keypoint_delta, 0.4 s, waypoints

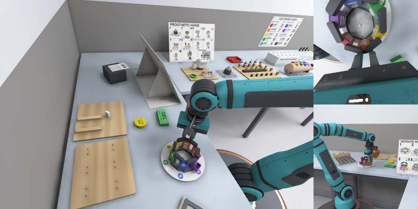R 178 513 400, -1 100 0, -97 -1 24, 19. Camera 1353, 7 65 76, 99 -10 0

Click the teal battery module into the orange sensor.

R500496500483499505520500496
